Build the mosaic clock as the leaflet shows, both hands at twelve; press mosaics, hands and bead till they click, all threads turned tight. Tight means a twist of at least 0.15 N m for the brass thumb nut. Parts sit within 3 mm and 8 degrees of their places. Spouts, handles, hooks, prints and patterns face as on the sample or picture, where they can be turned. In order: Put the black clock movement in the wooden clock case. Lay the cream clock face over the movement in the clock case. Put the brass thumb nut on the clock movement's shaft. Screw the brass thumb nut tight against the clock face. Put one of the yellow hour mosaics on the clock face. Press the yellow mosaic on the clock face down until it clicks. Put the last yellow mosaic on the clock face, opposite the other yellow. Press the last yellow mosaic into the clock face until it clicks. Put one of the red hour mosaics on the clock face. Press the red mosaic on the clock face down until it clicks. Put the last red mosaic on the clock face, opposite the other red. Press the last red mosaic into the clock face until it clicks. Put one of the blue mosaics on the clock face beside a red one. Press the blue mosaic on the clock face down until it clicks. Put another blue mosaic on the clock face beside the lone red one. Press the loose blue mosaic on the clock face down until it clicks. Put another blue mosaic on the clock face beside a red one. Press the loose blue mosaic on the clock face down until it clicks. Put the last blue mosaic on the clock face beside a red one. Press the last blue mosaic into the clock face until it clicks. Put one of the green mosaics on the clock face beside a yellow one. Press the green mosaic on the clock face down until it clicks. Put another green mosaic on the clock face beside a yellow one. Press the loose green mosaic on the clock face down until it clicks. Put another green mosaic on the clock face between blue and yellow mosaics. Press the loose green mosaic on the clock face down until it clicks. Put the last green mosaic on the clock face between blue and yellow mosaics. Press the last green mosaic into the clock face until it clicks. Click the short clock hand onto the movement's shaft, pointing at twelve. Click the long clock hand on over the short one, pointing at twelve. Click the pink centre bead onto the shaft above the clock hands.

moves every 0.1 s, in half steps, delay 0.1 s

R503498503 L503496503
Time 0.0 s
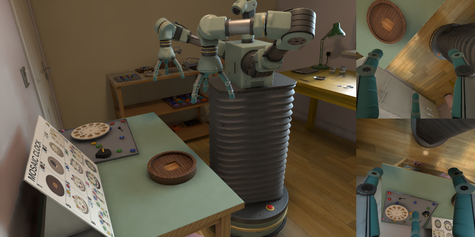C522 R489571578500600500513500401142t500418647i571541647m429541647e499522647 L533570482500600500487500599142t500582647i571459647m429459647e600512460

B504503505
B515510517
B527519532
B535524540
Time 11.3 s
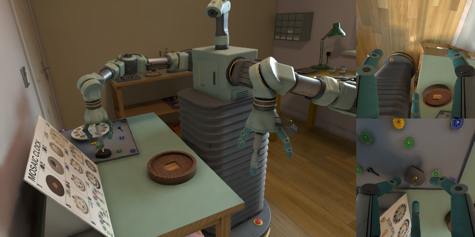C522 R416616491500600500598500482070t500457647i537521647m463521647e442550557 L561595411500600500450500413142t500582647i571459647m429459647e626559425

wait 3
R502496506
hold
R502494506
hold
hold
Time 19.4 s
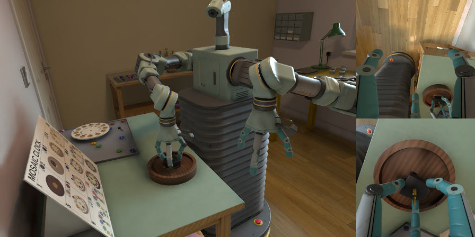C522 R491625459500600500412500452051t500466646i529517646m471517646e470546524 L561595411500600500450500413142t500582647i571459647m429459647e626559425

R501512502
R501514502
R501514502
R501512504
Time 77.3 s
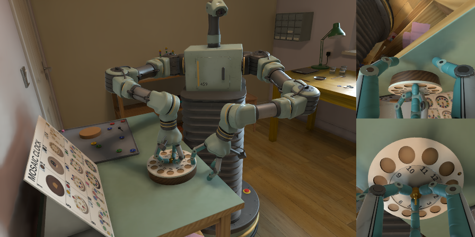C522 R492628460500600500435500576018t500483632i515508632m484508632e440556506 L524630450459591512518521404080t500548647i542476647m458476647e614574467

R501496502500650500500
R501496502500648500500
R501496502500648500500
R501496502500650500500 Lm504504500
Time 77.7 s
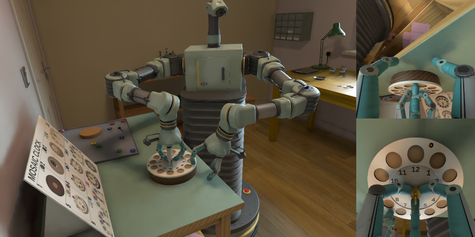C522 R492628460500600500513500599018t500483632i515508632m484508632e440561506 L524630450459591512518521404080t500548647i542476647m459476647e614574467

R501496502500650500500e504544502
R501498502500650500500
R501496502500650500500
R501498502500650500500
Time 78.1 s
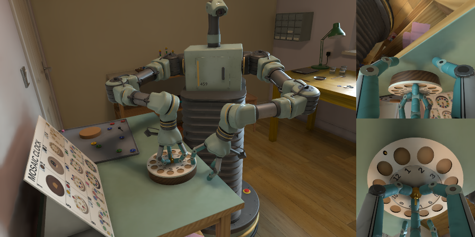C522 R492628460500600500582500557018t500483632i515508632m484508632e440567507 L524630450459591512519521404080t500548647i542476647m458476646e614574467

R501496502500650500500
R501496502500648500500
R501496502500648500500
R501496502500624500500
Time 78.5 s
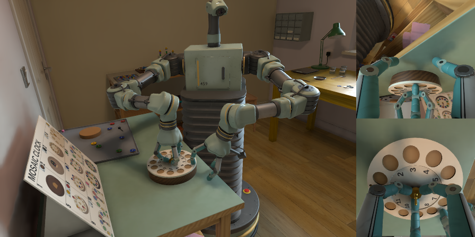C522 R492628460500600500597500477018t500484632i515508632m484508632e440573507 L524630450459591512519521404080t500548647i542476647m458476646e614574467

R501496502500580500500
R500496503500538500500
hold
hold
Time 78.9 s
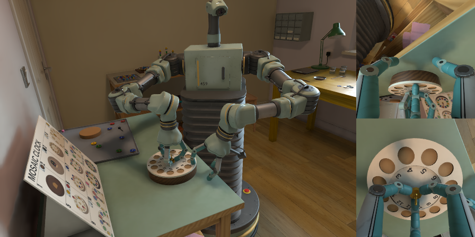C522 R492628460500600500571500430018t500483632i515508632m484508632e441577508 L524630450459591512519521404080t500548647i542476647m458476646e614574467

hold
Rt500507495i488493491m513494491
Rt500502499i496497498m505498498
Rt500499500i501500500m499500500
Rt500498500i502501500m498501500
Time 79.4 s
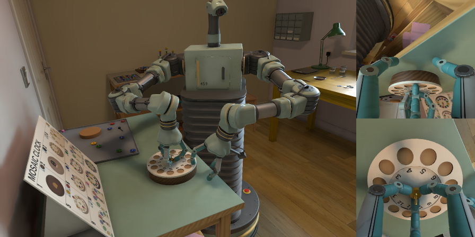C522 R492628460500600500570500429019t500483632i515508633m484508632e441577508 L524630450459591512519521404080t500548647i542476647m458476646e614574467

Rt500497500i502502500m497502500
Rt500497499i503502499
R500498500m498501500
Rt500498500i502501500m499501500
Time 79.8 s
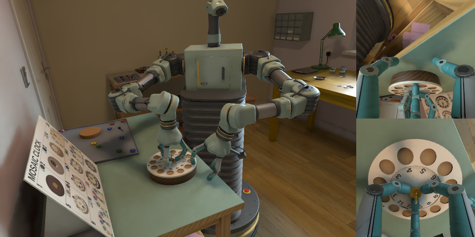C522 R492628460500600500570500429026t500479632i518510632m481510633e441577508 L524630450459591512519521404080t500548647i542476647m458476646e614574467

R500498500500492500500
R501498502500454500500t500499501m500501500
R501498502500408500500
R500498503500374500500
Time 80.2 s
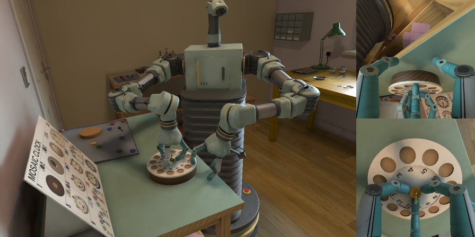C522 R492628460500600500578500438029t500478632i519511632m480511633e441577508 L524630450459591512519521404080t500548647i542476647m458476646e614574467

R500498503500358500500
R500498503500352500500 Lm505504501
R501498502500350500500
R501498502500350500500
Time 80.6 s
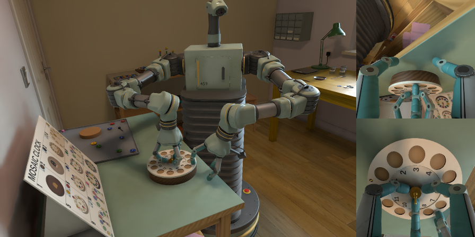C522 R492628460500600500599500511029t500477633i519511632m481511633e440571507 L524630450459591512519521404080t500548647i542476647m458476647e614574467

R500498500500352500500 Lm505503500
R498498501500352500500
R498498501500350500500
R500498503500350500500
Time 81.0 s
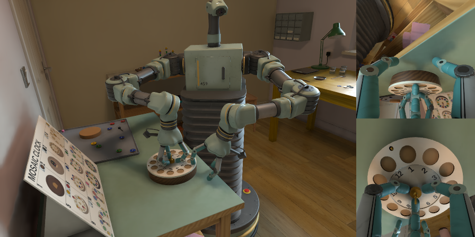C522 R492628460500600500559500581029t500477633i519511632m481511633e440564506 L524630450459591512519521404080t500548647i542476647m458476647e614574467

R501496502500350500500 Lm506504500
R501498502500352500500
R501498502500352500500
R500498503500350500500e503482497
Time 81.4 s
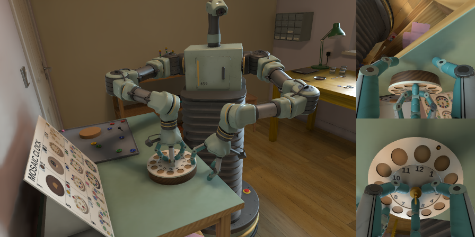C522 R492628460499600500479500598029t500477633i519511632m481511633e440558506 L524630450459591512519521404080t500548647i542476647m458476647e614574467

R500498503502350499500
R498496501500350500500
R498498501500352500500
R500498500500350500500
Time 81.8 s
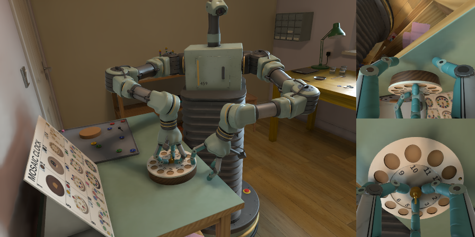C522 R492628460500600500414500550029t500477633i519511632m481511633e440555505 L524630450459591512519521404080t500548647i542476647m458476646e614574467

R501498502500350500500
R501498502500350500500
R500496503500350500500
R500498503500350500500
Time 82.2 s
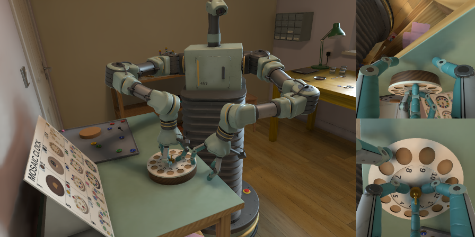C522 R492628460500600500405500470029t500477633i519511632m481511633e441550505 L524630450459591512519521404080t500548647i542476647m458476646e614574467

R500498500500350500500
R500498500500352500500
R500496500500352500500t500505500i496498500m504498500
R500496503500352500500
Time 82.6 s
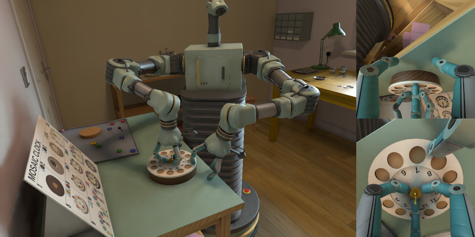C522 R492628460500600500459500409029t500478633i519511633m481511633e442546505 L524630450459591512519521404080t500548647i542476647m458476646e614574467

R500498503500358500500t500505500i496498500m504498500 Lm506503501
R501498502500396500500t500504500i496498500m504498500
R501498502500448500500t500502498i495497497m506497497
R501498502500524500500t500509493i486491489m515491488
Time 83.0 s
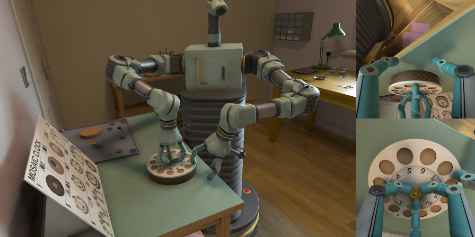C522 R492628460500600500528500404020t500483633i515509633m484509633e443543504 L524630450459591512519521404080t500548647i542476647m458476647e614574467

R501498502500586500500t500516487i479487480m523487479
R500498503500626500500t500514489i480489483m520489482 Lm505503500
R500498503500644500500t500512492i482491486m517490486
R500498503500648500500
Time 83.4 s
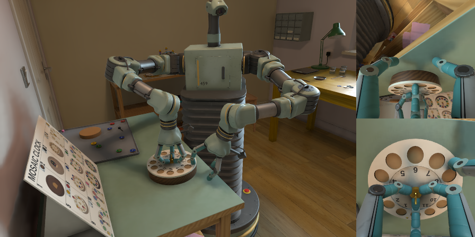C522 R492628460500600500486500401018t500483632i515508632m486509632e443544504 L524630450459591512519521404080t500548647i542476647m459476647e614574467

R501498502500650500500
R501498502500650500500i483491487 Lm505504500
R501498502500650500500t500511492m516490487
R500498503500650500500t500511493i484492488
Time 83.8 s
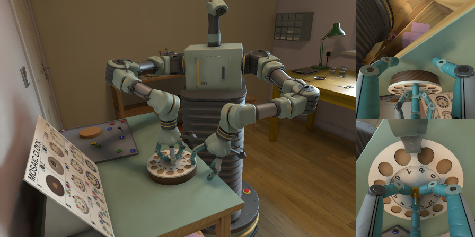C522 R492628460500600500417500444018t500483632i515508632m486509632e442547505 L524630450459591512519521404080t500548647i542476647m458476647e614574467

R500498503500650500500t500510493m515490488
R501498502500650500500
R501498502500648500500e496536501
R501498502500648500500
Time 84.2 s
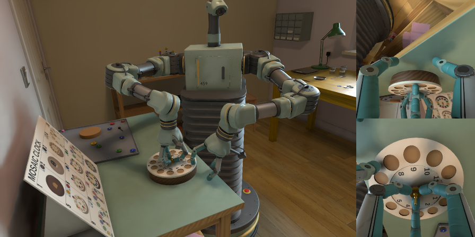C522 R492628460500600500403500524018t500483632i515508632m485509632e441551505 L524630450459591512519521404080t500548647i542476647m458476647e614574467

R501498502500650500500 Lm505503500
R501496502500650500500
R501496502500650500500
R500496503500650500500
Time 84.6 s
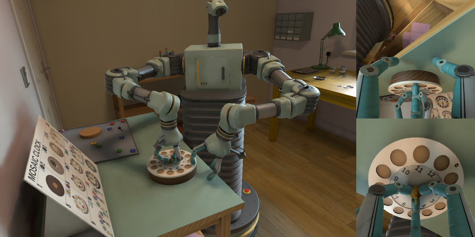C522 R492628460500600500453500588018t500483632i515508632m485509632e440556506 L524630450459591512519521404080t500548647i542476647m458476647e614574467

R500498503500650500500 Lm505504500
R501498502500650500500i485493489m514490488
R501498502500650500500
R501496502500650500500
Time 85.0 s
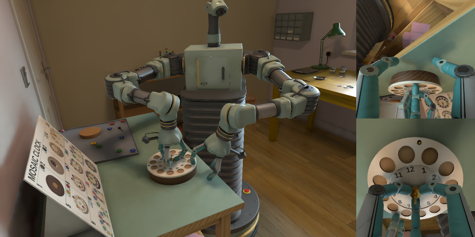C522 R492628460500600500533500594018t500483632i515508632m485508632e440561506 L524630450459591512519521404080t500548647i542476647m458476646e614574467

R501498502500648500500
R501496502500648500500
R501498502500648500500
R501498502500650500500
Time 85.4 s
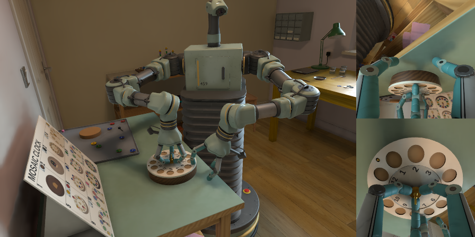C522 R492628460500600500592500539018t500483632i515508632m485508632e440567507 L524630450459591512519521404080t500548647i542476647m458476646e614574467

R500496503500650500500
R500496503500650500500
R500496503500642500500
R500496500500604500500
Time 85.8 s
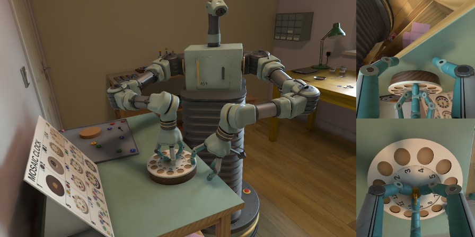C522 R492628460500600500591500458018t500483632i515508632m485508632e440573507 L524630450459591512519521404080t500548647i542476647m458476646e614574467

hold
hold
Rt500507496i489496493m510492492
hold
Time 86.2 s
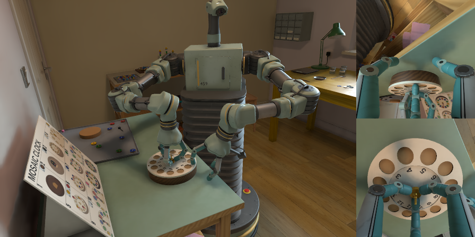C522 R492628460500600500570500429018t500483632i515508632m485508632e441576508 L524630450459591512519521404080t500548647i542476647m458476646e614574467

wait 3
Lm506503500
hold
hold
Rt500503498i494498497m505496497
Rt500500499i499500500m501500500
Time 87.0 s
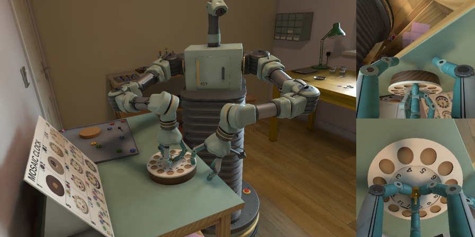C522 R492628460500600500570500429018t500483632i515508632m485508632e441576508 L524630450459591512519521404080t500548647i542476647m458476646e614574467

Rt500498500i501501500m499501500
Rt500497500i503501500m498502500
Rt500497500i503502499m497502499
Rt500497500
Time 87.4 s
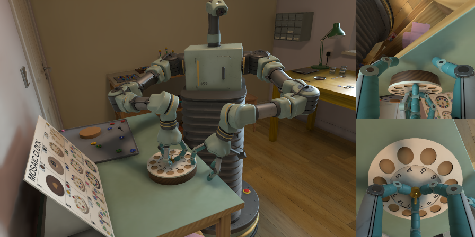C522 R492628460500600500570500429022t500480632i516509632m483509633e441576508 L524630450459591512519521404080t500548647i542476647m458476646e614574467

Ri502501500m498501500
R501498502
R501498502500476500500i501501501
R501498502500434500500m499501500
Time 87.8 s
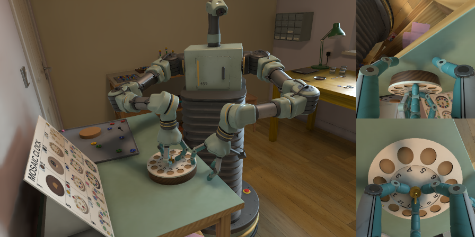C522 R492628460500600500571500429028t500478632i519510632m481511632e441576508 L524630450459591512519521404080t500548647i542476647m458476646e614574467

R501498502500394500500 Lm506504501
R498498501500368500500
R500496500500360500500
R500498500500356500500
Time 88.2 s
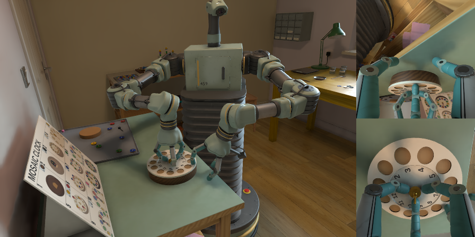C522 R492628460500600500598500478029t500477632i519511633m480511632e440572507 L524630450459591512519521404080t500548647i542476647m458476647e614574467

R501498502500356500500
R500498503500356500500 Lm506504500
R500496503500356500500
R500498503500356500500e502474496
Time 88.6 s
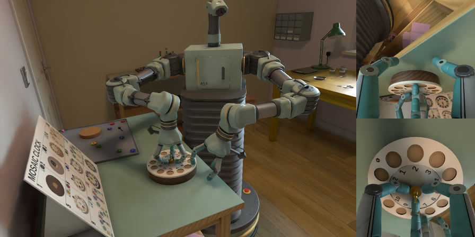C522 R492628460500600500584500555029t500477632i519511633m480511632e440566506 L524630450459591512519521404080t500548647i542476647m458476647e614574467

R501498502500356500500
R501498502500356500500
R501496502500356500500
R500496500500356500500
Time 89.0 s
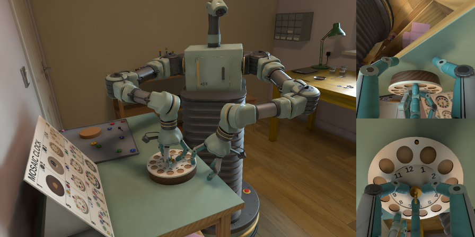C522 R492628460500600500518500598029t500477632i519511633m480511632e440561506 L524630450459591512519521404080t500548647i542476647m458476647e614574467

R498498501500356500500
R498498501500356500500 Lm505503499
R500498503500356500500
R501498502500356500500
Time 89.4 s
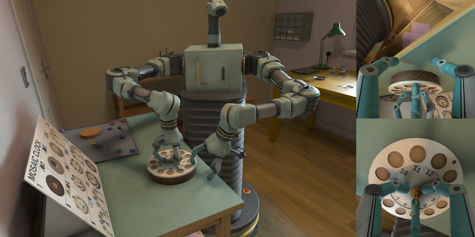C522 R492628459500600500442500581029t500477632i519511633m480511632e440556505 L524630450459591512519521404080t500548647i542476647m458476646e614574467

R501498502500356500500
R501498502500356500500
R500498503500356500500
R498496501500356500500 Lm506504501
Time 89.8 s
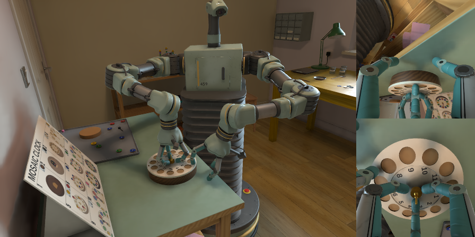C522 R492628459500600500401500514029t500477632i519511633m480511632e441551505 L524630450460591512519521404080t500548647i542476647m458476646e614574467

R498498501500356500500
R501498502500356500500
R501498502500356500500t500505500i496497500m504498500
R501498502500356500500
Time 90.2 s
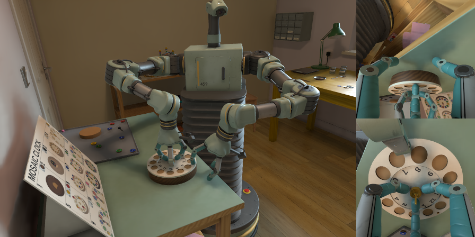C522 R492628460500600500421500439029t500478632i519511633m480511632e442548505 L524630450459591512519521404080t500548647i542476647m458476646e614574467

R498498501500380500500i496497500m504498500
R500498503500422500500t500503500i496498500m504498500
R498498501500488500500t500502498i495497497m505497497 Lm507504500
R501498502500556500500t500509493i485492488m514492489
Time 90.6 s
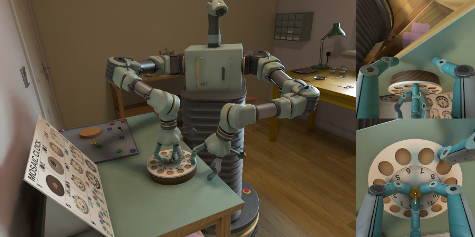C522 R492628460500600500471500404021t500482633i515509633m484509633e443545505 L524630450459591512519521404080t500548647i542476647m458476647e614574467

R500498500500608500500t500516488i478487479m522488480
R500498503500636500500m522488481
R498498501500646500500i479488481m521488482
R500498503500648500500t500514490i479489482m520488483
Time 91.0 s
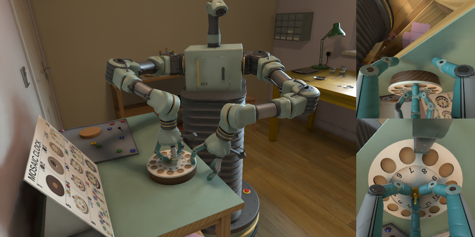C522 R492628459500600500425500434019t500483631i515508632m484509632e443546505 L524630450459591512519521404080t500548647i542476647m458476646e614574467

R501498502500648500500i480489483m520488484e496530501
R501498502500648500500t500513491i481489484m519489485 Le493496498
R501498502500648500500
R500496503500650500500t500512492i481490485 Lm506504501
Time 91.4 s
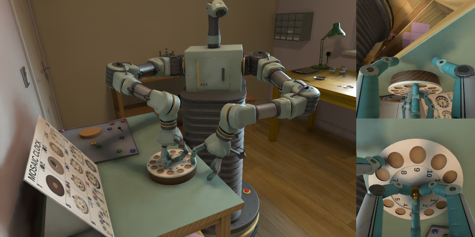C522 R492628460500600500401500510019t500483631i515508632m484509632e441550505 L524630450459591512519521404080t500548647i542476647m458476646e614574467

R501498502500650500500i482490485m518489486
R500498503500650500500m518490486e496536501
R501498502500648500500i482490486
R501498502500648500500
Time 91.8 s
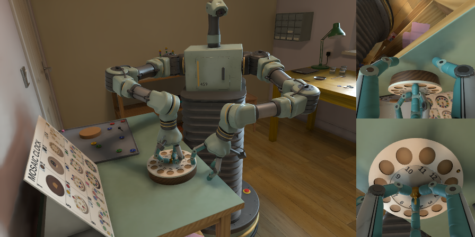C522 R492628460500600500441500581019t500483631i515508632m484509632e441554505 L524630450459591512519521404080t500548647i542476647m459476647e614573467

R501498502500648500500 Lm506504500
R501496502500648500500
R501498502500648500500t500511493i482491486m517490487
R501496502500648500500
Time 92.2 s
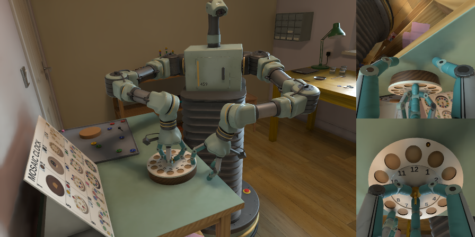C522 R492628460500600500519500598019t500483631i515508632m485509632e440560506 L524630450459591512519521404080t500548647i542476647m459476647e614573467

R501498502500648500500 Lm505504500
R501498502500648500500m516490487
R501498502500648500500i483491487
R501498502500650500500
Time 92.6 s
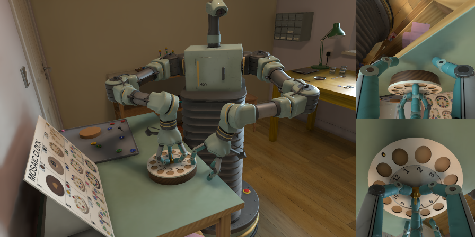C522 R492628460500600500585500552019t500483631i514508632m484509632e439565507 L524630450459591512519521404080t500548647i542476647m459476647e614573467

R501496502500650500500
R501496502500650500500
R500498500500624500500
R500498500500580500500 Lm505504499
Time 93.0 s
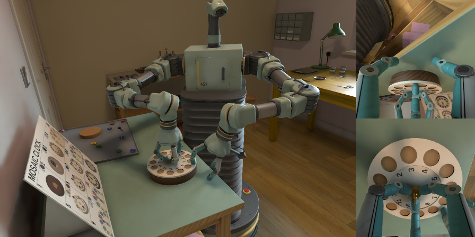C522 R492628460500600500596500472019t500483631i514508632m484509632e440571507 L524630450459591512519521404080t500548647i542476647m459476647e614573467

hold
hold
hold
hold
